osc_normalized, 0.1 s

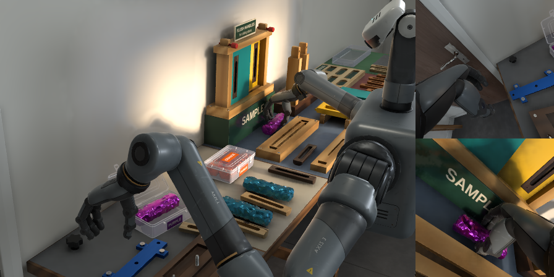R 535 -676 38, 14 -1 -99, 99 -8 14, 44, tips 17 16 123, 26 78 124, 6 76 124, -15 78 121. L 511 416 194, -1 0 -100, -99 -14 1, 48, tips 17 -14 124, 26 -79 125, 6 -79 124, -15 -79 121. Base. Camera -68 1209 826, 39 -83 -41, -90 -43 2

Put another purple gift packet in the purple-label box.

[0.001, -0.002, -0.005, 0.000, 0.000, 0.000, 0.06, 0.000, 0.000, 0.000, 0.000, 0.000, 0.000, 0.000, 0.007, 0.006, 0.000, 0.000, 0.000, 0.000, 0.000, 0.000, 0.000, 0.000, 0.000, 0.01, 0.000, 0.000, 0.000, 0.000, 0.000, 0.000, 0.000, 0.000, 0.000, 0.000, 0.000, 0.000, 0.000, 0.000, 0.000]
